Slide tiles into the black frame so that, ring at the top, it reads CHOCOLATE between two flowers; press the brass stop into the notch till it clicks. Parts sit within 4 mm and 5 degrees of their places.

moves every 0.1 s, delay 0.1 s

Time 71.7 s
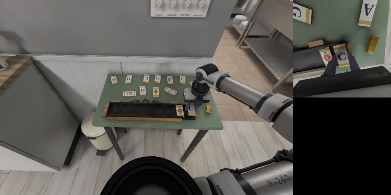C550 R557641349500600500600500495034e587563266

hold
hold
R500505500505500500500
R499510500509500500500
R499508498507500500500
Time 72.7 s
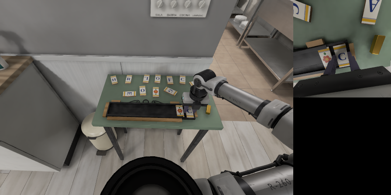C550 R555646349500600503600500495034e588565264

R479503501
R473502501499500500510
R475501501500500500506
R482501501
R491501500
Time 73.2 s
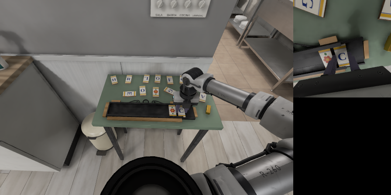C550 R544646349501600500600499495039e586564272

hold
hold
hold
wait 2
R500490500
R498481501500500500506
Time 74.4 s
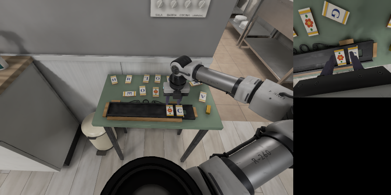C550 R530637358500600500600500499046e582560282

R448500534500494500500
R449500533500494500500
R449500533500495500500
R449500533501495501500
R449500533501494501500
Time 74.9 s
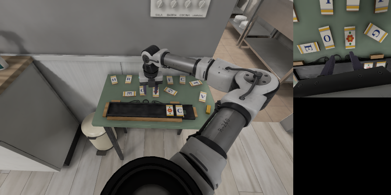C550 R503637376500600499600500509046e565563309

R449500533501494500500
R448499533501495500500
R448499533501495500500
R449500534500494500500
R449500534500494500500
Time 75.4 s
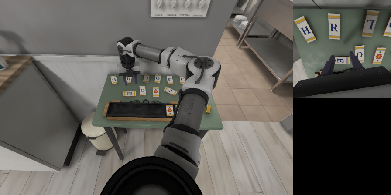C550 R475637394500600499598500520046e541566329

R450500533501495500500
R454502531502495501500
R461505527501496501500
R473507519501497500500
R484507511
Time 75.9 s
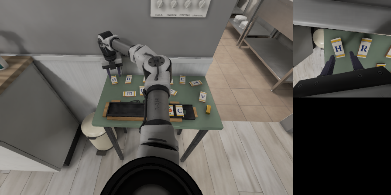C550 R451638410500600499596501528046e508572339

R494505506
hold
hold
hold
hold
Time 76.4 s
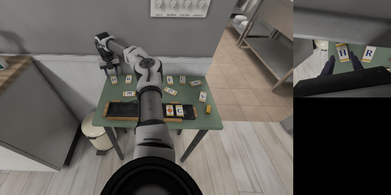C550 R448640412500600500596500529046e501574340

R502508500
R503516499
R502517499
R501512500
R500507500
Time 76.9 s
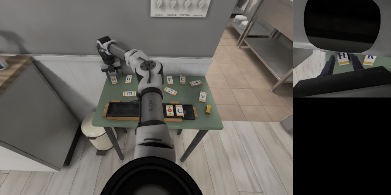C550 R449646412500600500596500529046e502576340

R500505500
R500503500
hold
R500500500500500500477
hold
R500501500
hold
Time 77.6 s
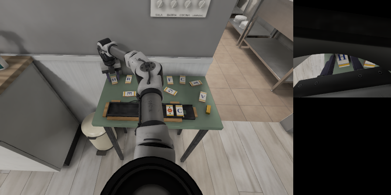C550 R449648412500600500596500529046e502577340

hold
hold
hold
hold
hold
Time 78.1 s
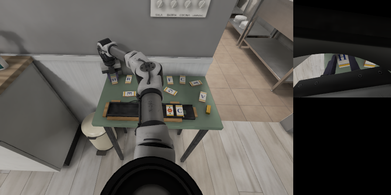C550 R449648412500600500596500529034e502577340

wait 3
R500489500
R502479499
R512475493500501500500
R524479485500502500500
R539487478499503500500
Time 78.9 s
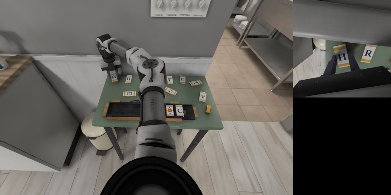C550 R451641411500600500596500529034e506573339

R549495473499504500500
R553499470499505500500
R553500469499505500500
R553501469499505500500
R553501470499505500500
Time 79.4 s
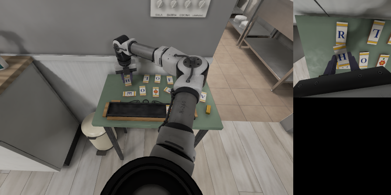C550 R476637397500600501598500521034e537567331

R553500470499505500500
R553500470499505500500
R553500470499505500500
R553500470500505500500
R553500470500505500500
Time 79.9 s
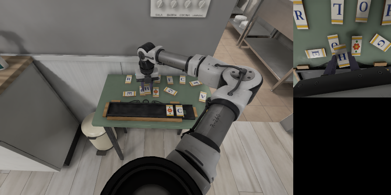C550 R504638380500600500599500512034e563564313

R553500470499505500500
R552501470499505500500
R552501471499505500500
R552501471500505499500
R552502471500505499500
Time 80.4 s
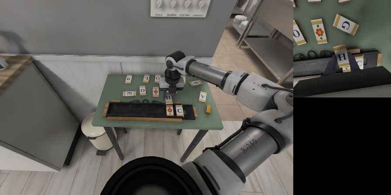C550 R532638363499600500600501503034e580562288

R547504473499504500500
R540507477499504500500
R528509484
R516508491500502500500
R507504496
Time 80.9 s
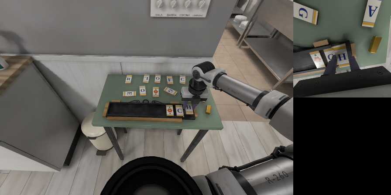C550 R554640350500600500600500496034e587562268

hold
hold
hold
hold
R501505501505500500500
R501510502509499499500
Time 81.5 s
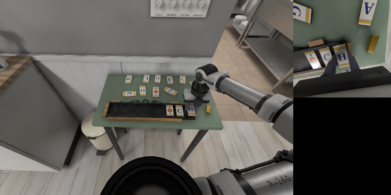C550 R556642349500600501600500494034e587563266

R499508499507499500500
R499504497502500500500
R498503498497500500500
R496504499494500500500
R492505500494500500500
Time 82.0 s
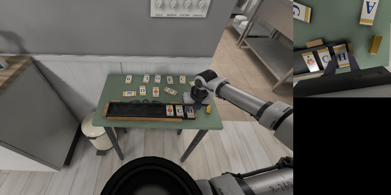C550 R556645349500600506600500495034e588565263

R488504501495500500500
R479502501
R473502501500500500510
R475501501500500500506
R482501501
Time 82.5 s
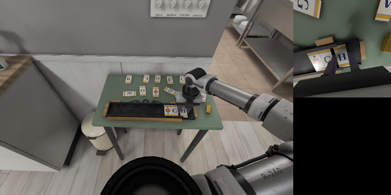C550 R546646349500600500600500495034e586565271

R491500501
hold
hold
hold
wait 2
R500491500
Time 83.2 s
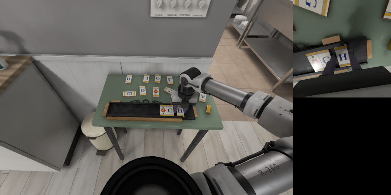C550 R543646350500600500600500495040e586565273

R498481501500500500506
R488478508500499500500
R476482517500498500500
R463490527500497500500
R454497533500497500500
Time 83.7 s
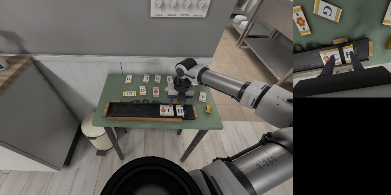C550 R536637355500600500600500497046e584561278

R450500535500497500500
R450500536500496500500
R450500536500496500500
R450500536501496500500
R454502533501497500500
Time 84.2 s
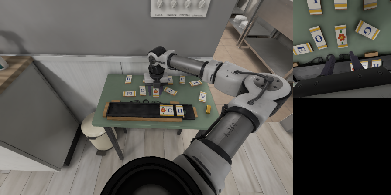C550 R509637374500600499600500504046e569563305

R460505528500497501500
R473507519
R485507511501499500500
R494504505
hold
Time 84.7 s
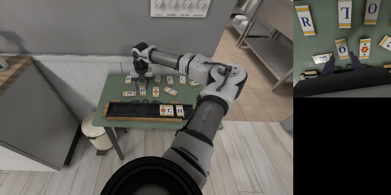C550 R494640386500600500600500508046e554566320

hold
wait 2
R502500503
R503502505
R502508504
R502514503
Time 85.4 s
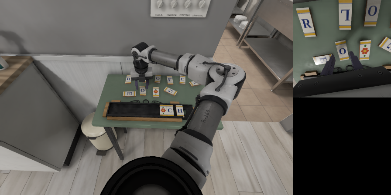C550 R494640387500600500600500507046e554567321

R501514502
R500511501
R500508500500501500500
R500505500
R500503500
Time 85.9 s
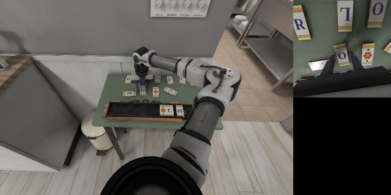C550 R495647388500600500600500507046e553570321

hold
hold
R500500500500500500477
hold
hold
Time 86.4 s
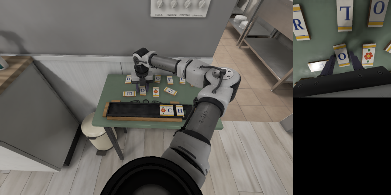C550 R495648388500600500600500507043e553570321

hold
hold
hold
R500489500
R502479499
R512476493
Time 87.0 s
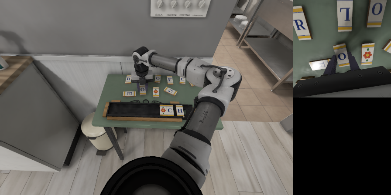C550 R495644388500600500600500507034e553569321

R525481485500501500500
R538489477500502500500
R548496471499503500500
R552499469499503500500e538498457
R552500468500503500500
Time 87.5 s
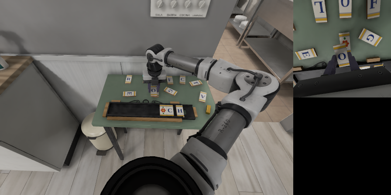C550 R513637377500600500600500503034e566563309

R551501468500503500500
R552500469499503500500
R552501469499503500500
R551503469499503500500
R547505471
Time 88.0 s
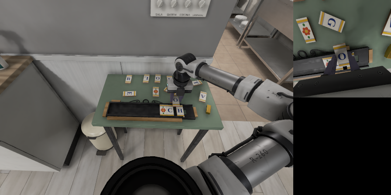C550 R541638359499600500600501498034e582562283

R540507476500502499500
R528508483500502499500
R516507490
R507505496
hold
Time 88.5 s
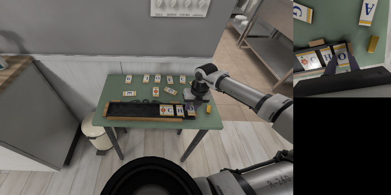C550 R556641349500600500600500495034e587563266

hold
hold
hold
R500504501505500500500
R500507501509500500500
R499507498507500501500
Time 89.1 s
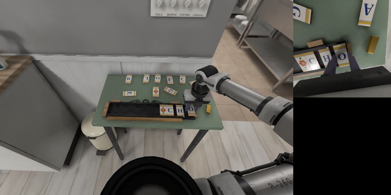C550 R557643349501600506600500495034e588564263

R498504497502500500500
R497503498497500500500
R496503500494500500500
R493504500494500500500
R488504501496500500500
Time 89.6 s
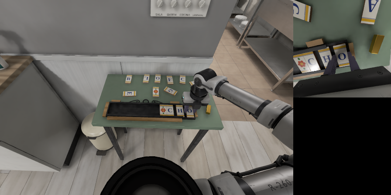C550 R555645348500600503600500495034e588565264

R480502501497500500500
R473502501499500500510
R475501501500500500506
R482500500
R491500500
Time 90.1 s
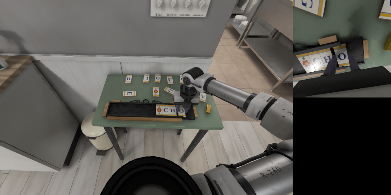C550 R544646349500600500600500495036e586565272

hold
hold
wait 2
R500491501
R500481503500500500506
R503479514500501500500
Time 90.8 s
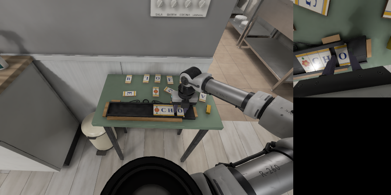C550 R543644349500600500600500495040e586564273

R507482528500502500500
R511490544500504500500
R514496556500505500500
R514500561500505500500
R514500561501505500500
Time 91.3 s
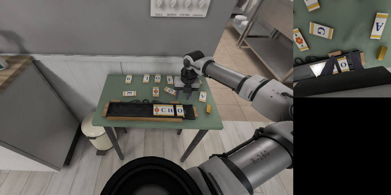C550 R548637367500600500599500490046e581563285

R515500561501505500500
R515501561501505499500
R513504556501504499500
R512506548501504499500
R509507533
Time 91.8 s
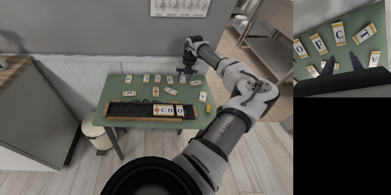C550 R556637398499600500598501481046e566569309

R505508519
R503505509500501500500
hold
hold
R500500500501500499500
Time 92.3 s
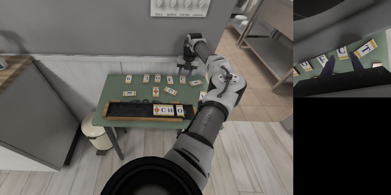C550 R558640408499600499598501478046e557573319

hold
hold
R500508499
R500515499500499500500
R500515499
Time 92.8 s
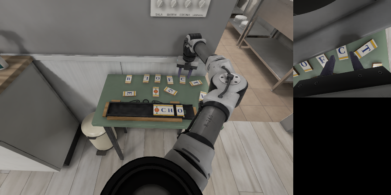C550 R558641408500600500598500478046e558573318

R500511500
R500508500
R500506500
R500503500
hold
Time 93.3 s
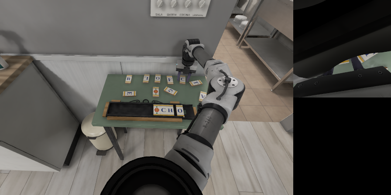C550 R558647408500600500598500479046e558576318

R500500500500500500477
hold
hold
hold
hold
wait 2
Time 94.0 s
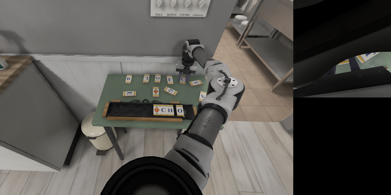C550 R558647408500600500598500479034e557576318

hold
R500490500
R500479497
R500475485500499500500
R500479470500498500500
R500488454500497501500
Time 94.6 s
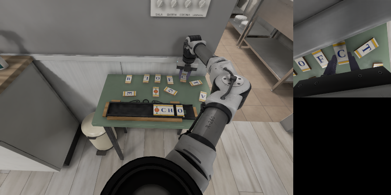C550 R558640405500600500598500480034e561572315

R499496442499495501500
R499500436499495500500
R499500436499495500500
R499501436499495501500
R499503437499495501500
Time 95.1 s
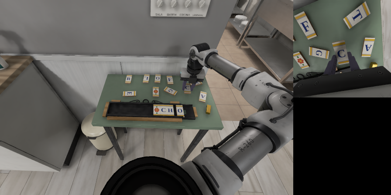C550 R557637373501600501599500488034e582564283

R499505442499496501500
R499507450499497500500
R500509465499497500500
R500508480
R500505491
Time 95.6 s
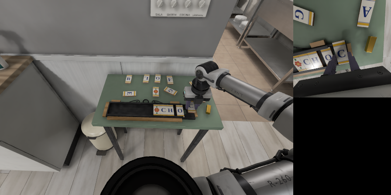C550 R556640349500600501600500495034e587562266

hold
hold
hold
hold
R500506501505500500500
R500510501509500500500
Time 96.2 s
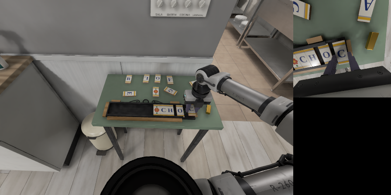C550 R556641347500600501600500495034e587563264

R499509499507500500500
R499504497
R498503498497500500500
R497503500494500500500
R492504500494500500500
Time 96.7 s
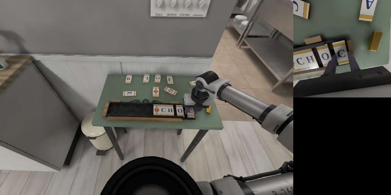C550 R556645346500600506600500495034e588565260

R488503500495500500500
R479503501
R472503501499500500510
R475502501500500500506
R482502500
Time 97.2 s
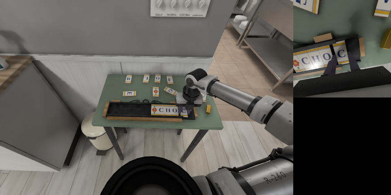C550 R546645347500600500600500495034e587565268

R490501500
hold
hold
R500500500
hold
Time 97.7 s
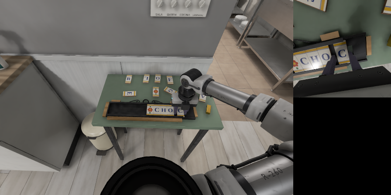C550 R543646347500600500600500495040e586564271

hold
R500490500
R499481502500500500506
R495479512
R490482525500501500500
R485489538
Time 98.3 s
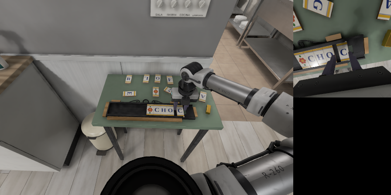C550 R541637352500600500600500494040e585561275

R481496548500502500500
R479500552500503500500
R479500553
R479500553500502500500
R479500553501502500500
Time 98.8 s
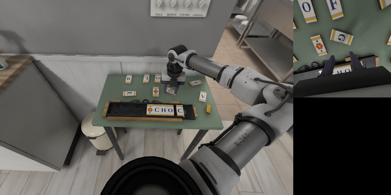C550 R531636377500600499600500491046e576563296

R479500553501502500500
R479500552501502500500
R481503548501502500500
R484505541501502500500
R489507529
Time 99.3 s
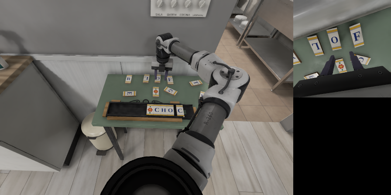C550 R521637404499600499599501487046e556568319

R494508517
R498505507
hold
hold
hold
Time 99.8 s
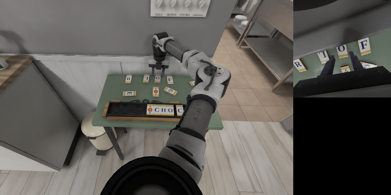C550 R518639410500600500599500487046e548571325

hold
R500509501500501500500
R501517502
R501517502
R500511501
R499507500
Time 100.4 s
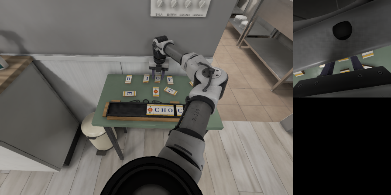C550 R519645411500600500599500486046e547573326

R500505500
R500503500
hold
R500501499500500500477
hold
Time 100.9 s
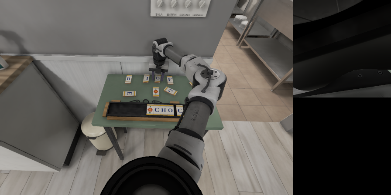C550 R519647411500600500599500486046e547575326

hold
hold
hold
hold
hold
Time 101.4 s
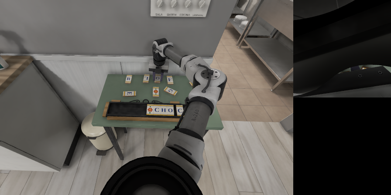C550 R519647410500600500599500486034e547575326

hold
R500489500
R501479498
R508476488
R515479475500499500500
R524488461500498500500
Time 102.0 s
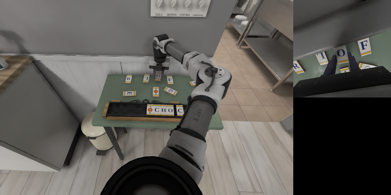C550 R520640408500600500599500486034e550571324

R530496451499498500500
R533500446499498500500
R533500445499498500500
R533501445499498500500
R533501445499498500500
